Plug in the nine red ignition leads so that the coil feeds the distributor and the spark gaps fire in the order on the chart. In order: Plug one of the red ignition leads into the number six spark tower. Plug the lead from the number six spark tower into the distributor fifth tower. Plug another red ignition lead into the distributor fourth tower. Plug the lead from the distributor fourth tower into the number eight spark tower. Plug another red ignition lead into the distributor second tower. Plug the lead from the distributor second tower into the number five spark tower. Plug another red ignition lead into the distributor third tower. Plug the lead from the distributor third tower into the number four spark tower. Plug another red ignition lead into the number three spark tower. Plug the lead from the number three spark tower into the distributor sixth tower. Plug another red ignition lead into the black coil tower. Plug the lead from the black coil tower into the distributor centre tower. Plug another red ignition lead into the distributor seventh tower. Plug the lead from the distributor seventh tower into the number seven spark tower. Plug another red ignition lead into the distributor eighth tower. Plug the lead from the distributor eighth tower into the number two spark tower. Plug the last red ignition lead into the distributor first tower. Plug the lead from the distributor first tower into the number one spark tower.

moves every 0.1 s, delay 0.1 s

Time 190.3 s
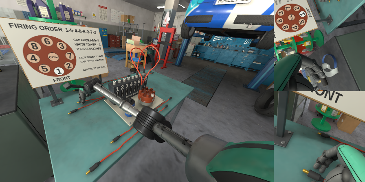C532 R420605371473596495448490585023t515527624i524565626m506565626r490541565l478539559e518569307 L374524265423564498482475405024t515473624i524434625m507434625r490460566l479461560e382534181 E470522

Rt500506500i500494500m500494500
Rt500505500i500494500m500494500
Rt499500500m500496500
Rt500509497i499495498m499495497
Rt502519493i498492496m499492495r500500497l500500498
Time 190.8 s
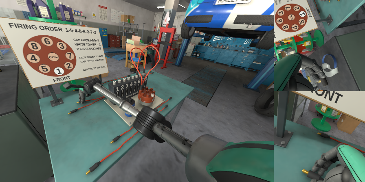C532 R420604371472596495448489585012t515531625i524558626m507558627r490541565l478539559e518569307 L374524265423564498482475405024t515473625i524434625m507434625r490460566l479461560e382534180 E470522

Rt503527489i497489495m499489494l501500497
hold
Ri497487495m499488494r500500497l501501498
Rm499487494l500500498
Rt502524491r500500497l500500498
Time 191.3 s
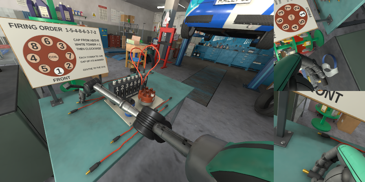C532 R420605371472596495448490585009t516534624i523558625m506558625r490541562l479540556e518569307 L374524265423564498482475405024t515473624i524434625m507434625r490460566l479461560e382534180 E470522

R500498500500500500500r500500497l500500498
R500487499502500501500
R498475495504500503500t502521492i499488495m500489494r500501497l500501498
R488467478507496507500t501516494i499491496m500491495l500501498
R476467457510492510500i499491497
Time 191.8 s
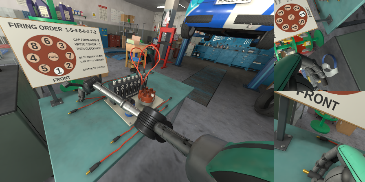C532 R420600370471596498448486584009t515534624i523557625m505558626r490541558l479540553e520570307 L374524265424564498482475405024t515473624i524434625m507434625r490460566l479461560e382534180 E470522

R471474443511490511500t501518494m500490495r499501499l500501499
R471481438510489512500t501521493i498490497m500489495l500501499
R473487436509489512500t502523491i498489496m500488494r499501499e504521487
R475490435509489512500t502525490i498488495m499487493r500501499e502519486
R478492434509488511500
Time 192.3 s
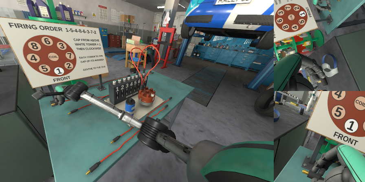C532 R406587343452587508441460570009t515534624i524557625m507558626r490542556l478542551e523580302 L374524265424564498482475405024t515473624i524434625m507434625r490460566l479461560e382534180 E470522

R480493433509488511500t502521492i497490496m498488494
R482493432508488512500t501518493i497492497m499490495
R485494431508487512500t502521492i497491496m499489494
R488494431508487512500t502518494i499492497m500490495
R491494432508488512500t502517494e500518477
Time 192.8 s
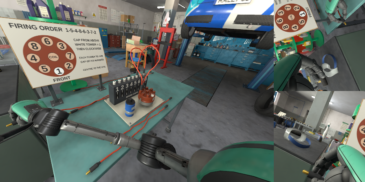C532 R394582308433574509438438548009t515534624i523557625m506558625r490543556l478542551e523591292 L374524265424564498482475405024t515473624i524434625m507434625r490460566l479461560e382534180 E470522

R493493431508487513500
R496493431508487513500t501519494e501514479
R500493431508487513500e502511481
R503493432508487513500e503508486
R508492432509486515500t502521492i498490496m499489495e504507489
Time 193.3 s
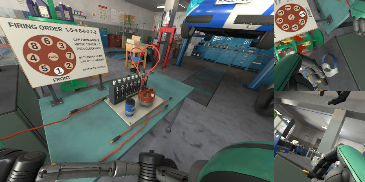C532 R391578271417556502447419524009t515534624i524557625m506558625r490543556l478542551e523599280 L374524265424564498482475405024t515473624i524434625m507434625r490460566l479461560e382534180 E470522

R513492433510485516500t502524491i497489496m499488494e506508488
R521491436511484517500t502525490m499487494e513517470
R529489441511484519500
R540489456512485521500i498488495e535526430
R551489474512487523500e541517443
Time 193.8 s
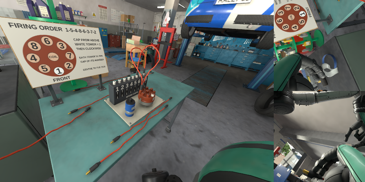C532 R399573236406530486471405495008t515534624i523557626m505558626r490543556l478542551e529607265 L374524265424564498482475405024t515473624i524434625m507434625r490460566l479461560e382534180 E470522

R560489493512489524500
R565489508511491524500
R566491519511494522500
R565492525510496520500
R564493529510497518500
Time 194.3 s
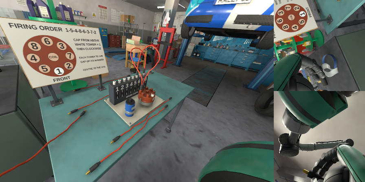C532 R430566231404496471512405471008t515534624i524556625m505557626r490543556l478542551e552612249 L374524265424564498482475405024t515473624i524434625m507434625r490460566l479461560e382534180 E470522

R563494533510498516500e541493508
R561494537510500514500e540491508
R558495540511502512500e539488510
R555496544512504509500e538485513
R552497548512505507500e536482513
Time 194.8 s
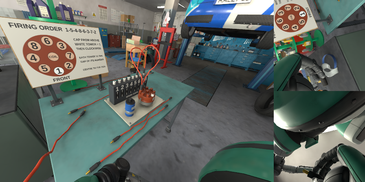C532 R463563247408478466536419455008t515534624i524556625m505557626r490543556l478542551e575608254 L374524265424564498482475405024t515473624i524434625m507434625r490460566l479461560e382534180 E470522

R549498552512507505500e533481513
R545498556513509502500e530481513
R542499558513511499500
R539498560513513498500t501524490m500487493
R538496561514515496500
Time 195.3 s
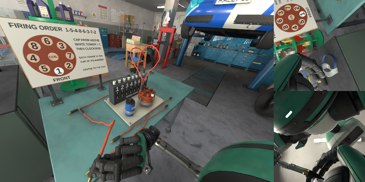C532 R489563274405481473532434433008t516534624i524556625m505557626r490543556l478542551e593598260 L374524265424564498482475405024t515473624i524434625m507434625r490460566l479461560e382534180 E470522

R537495561514516494500
R536494561513517493500
R534494562513519492500e512485509
R533493563513520491500
R532492563513521490500
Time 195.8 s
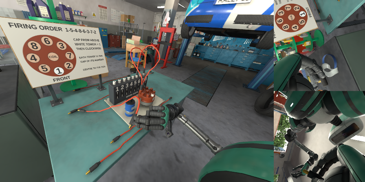C532 R508562306400497498503450413008t515534624i524556625m505557625r490543556l478542551e602587265 L374524265424564498482475405024t515473624i524434625m507434625r490460566l479461560e382534180 E470522

R531491563512522488500
R529491563512523487500
R527492563512524487500
R524495562512524486500
R518500559512524485500
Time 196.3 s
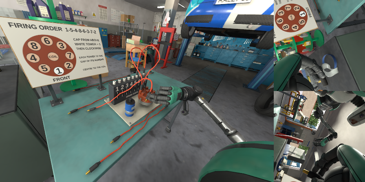C532 R523560339408516536460473412008t515534624i524556625m505557625r490543556l478542551e608578272 L374524265423564498482475405024t515473624i524434625m507434625r490460566l479461560e382534180 E470522

R510505553511523485500t500524490
R501509539509518487500
R494511523506512491500
R494507510504507495500
hold
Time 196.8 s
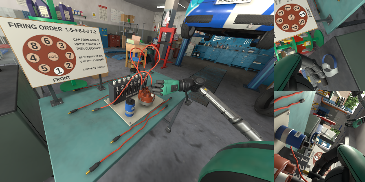C532 R528564362430528565432498427008t515534624i524556625m505558626r490543556l478542551e611568277 L374524265423564498482475405024t515473624i524434625m507434625r490460566l479461560e382534180 E470522

Rt500521492i498491497m500488494
Rt500517494i499493497m500490495
hold
hold
R500498501
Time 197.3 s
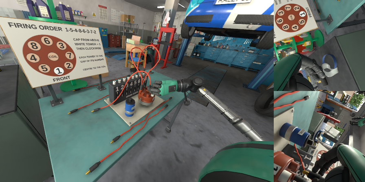C532 R527565364433528569429502430008t514534624i524556625m506558626r490543556l478542551e611568277 L374524265423564498482475405024t515473624i524434625m507434625r490460566l479461560e382534180 E470522

hold
hold
hold
R500504500496500503500
R501509500493500505500
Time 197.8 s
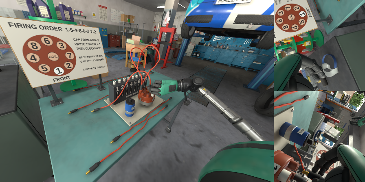C532 R527565364433528569429502430008t514534624i524556625m506558626r490543556l478542551e611568277 L374524265423564498482475405024t515473624i524434625m507434625r490460566l479461560e382534180 E470522

R501508500
R500505500
R500503499
R500504499
R500505500
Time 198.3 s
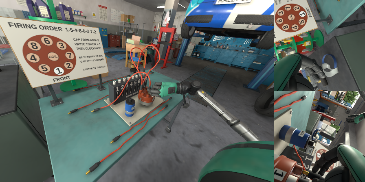C532 R527568364432529567429494430008t514534624i524556625m506558626r490543556l478542551e611569277 L374524264423564498482475405024t515473624i524434625m507434625r490460566l479461560e382534180 E470522

R500505500
Rt502517494i498493498m500489494
Rt502518494m500488494
Rt503521492i498492497m500487493
Rt503523491i498490496m499486493
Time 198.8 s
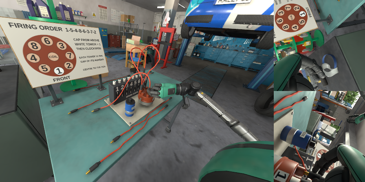C532 R527570364432529567429494430008t514534624i524556625m506558626r490543556l478542551e610570277 L374524265423564498482475405024t515473624i524434625m507434625r490460566l479461560e382534181 E470522

R500502501499500500500t504529487i497488495m499483491
R500503501498500500500t506535482i497484493m499480489
R500505501497500500500t506536482m499479488
R500507502496500500500
R500509502494500500500m500478487
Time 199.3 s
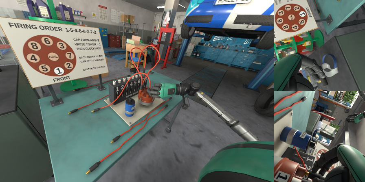C532 R527571364432531566429492430007t513535624i525554625m504558626r490543556l478542551e610570277 L374524265423564498482476405024t515473625i524434625m507434625r490460566l479461560e382534181 E470522

R500509502493500500500
R500511503493500499500
R500512503494500499500t508536481
R501513504494500499500
hold
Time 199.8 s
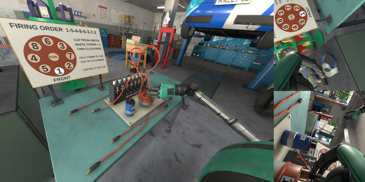C532 R527573365431536563429486431006t512535624i526553624m507559626r490543556l478542551e610568279 L374524265424564498482476405024t515473624i524434625m507434625r490460566l479461560e382534181 E470522

Rt508535482m498479489
hold
hold
R500507501503500499500
R500504500507500499500
R500500500509500499500
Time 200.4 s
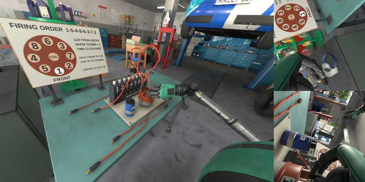C532 R527573365431535564429486431006t511535623i526553624m508559626r490543556l478542551e610568279 L374524265424564498482476405024t515473624i524434625m507434625r490460566l479461560e382534181 E470522

R500498499509500499500
R500498499506500500500
R500498500503500500500
hold
hold
Rt502519493i496492497m498490495
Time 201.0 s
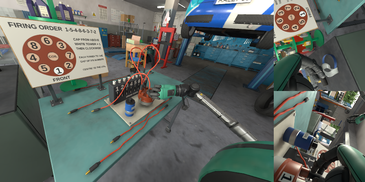C532 R527572364432529567429494430007t514535624i526554625m508559626r490543556l478542551e610571276 L374523264423564498482475405024t515473624i524434625m507434625r490460566l479461560e382534180 E470522

Rt499500500i500499500m500499500
Rt500499500i500501500m500501500
Rt500499500i501501500m500501500
Rt500499499i500502499m500502499
Rt500498499i500502499m500502499
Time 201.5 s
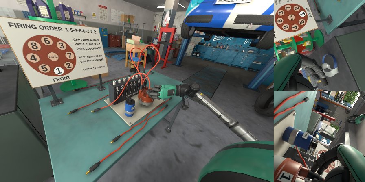C532 R527572364432529567429494430012t514532624i527556625m508561627r490543556l478542551e610571276 L374524264423564498482475405024t515473624i524434625m507434625r490460566l479461560e382534180 E470522

Rt500495500i500508500m499505499r500499504l500499503
Ri499508501r500499503
Rt501498501i498506501m498502500r500498507l501498506
Rr500499504l500499503
R505498495499499500500i498500500l500500503
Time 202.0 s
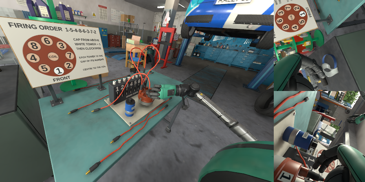C532 R527572364432529567429494430022t515528624i525565625m507565626r490541561l478540555e610571276 L374524264423564498482475405024t515473625i524434625m507434625r490460566l479461560e382534180 E470522

R515493486498498501500t500501500r500500502l500500502
R514487478493498505500r500500502
R501481473485498511500r500500502
R480480477480498515500t500499500i500502500m500501500r500500502l501500501
R462484487477500516500
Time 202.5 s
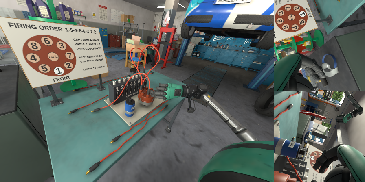C532 R530566355427531561432476430021t515529624i524565625m506565626r490541564l478540558e611574271 L374524264423564498482475405024t515473624i524434625m507434625r490460566l479461560e382534181 E470522

R450488495476503515500
R446492498476505514500l500499501
R447496499476507514500
R449499499476509513500
R451502498475510511500
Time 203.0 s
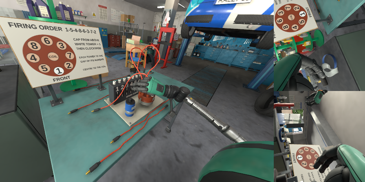C532 R503561352422535552440433456024t515528624i524566625m506566626r490541566l479539560e608574277 L374524265423564498482475405024t515473624i524434625m507434625r490460566l479461560e382534180 E470522

R453505497475511508500
R456509496475512506500
R460513496475513505500
R463516496475513503500
R466518497474513501500
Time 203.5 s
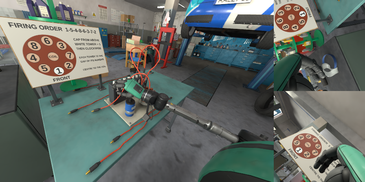C532 R482565351426547548446416498024t515528624i524566625m506566626r490541566l478539560e603571288 L374524265423564498482475405024t515473624i524434625m507434625r490460566l479461560e382534180 E470522

R468520499474513498500
R470522501474512495500
R472524502475511492500
R475525503475510489500
R478525504476508487500
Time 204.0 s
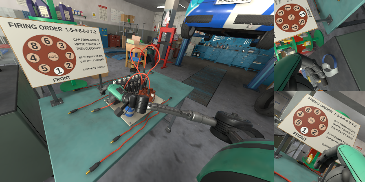C532 R464579351440572533448433552024t515528624i524567625m506566626r490541566l478539560e591565303 L374524265423564498482475405024t515473624i524434625m507434625r490460566l479461560e382534180 E470522

R481525507476507486500
R484526508477507484500
R487527507477506483500
R491524504480504485500
R495517502486502489500
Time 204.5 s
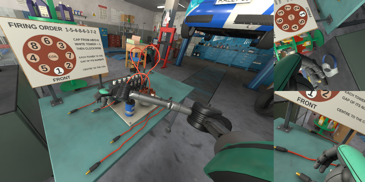C532 R456594353465594502444477579024t515528624i524567625m506566626r490541566l478539560e572564314 L374524265423564498482475405024t515473624i524434625m507434625r490460566l479461560e382534180 E470522

R497510500492501493500
hold
hold
hold
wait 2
R501501500
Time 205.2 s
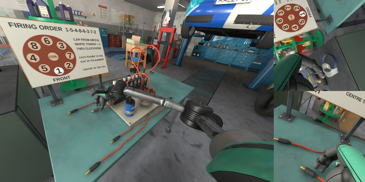C532 R455598353473596493443490582024t515528624i524567625m506566626r490541566l478539560e565564316 L374524265423564498482475405024t515473624i524434625m507434625r490460566l479461560e382534180 E470522

hold
hold
hold
R497501502502505496500
R493502503505510492500
R490502503506512490500
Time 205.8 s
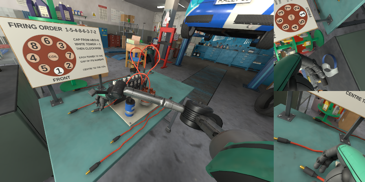C532 R455598353475597495445490583024t515528624i524567625m506566626r490541566l478539560e564564316 L374524264423564498482475405024t515473624i524434625m507434625r490460566l479461560e382534180 E470522

R490502503506512491500
R492504501504508495500
R495508499
R498510499500500499500
R499509499
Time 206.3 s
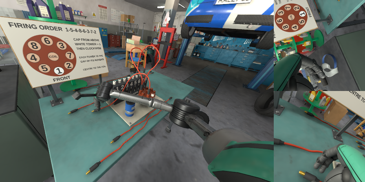C532 R452600355486599505458490590024t515528624i524567625m506566626r490541566l478539560e554565317 L374524264424564498482475405024t515473624i524434625m507434625r490460566l479461560e382534180 E470522

R499508499
R499506499
R500503500e501498500
hold
hold
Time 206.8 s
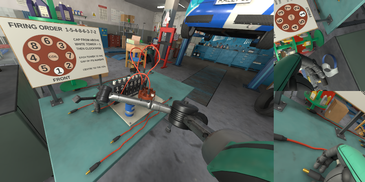C532 R451604355487599505457490590024t515528624i524567625m506566626r490541566l478539560e553566317 L374524265424564498482475405024t515473624i524434625m507434625r490460566l479461560e382534180 E470522

hold
Rt500503500i500498500m500497500
Rt500505500i500496500m500494500
Ri500496500
Rt500505500i500495500m500494500
Rt500504500i500495500m500494500
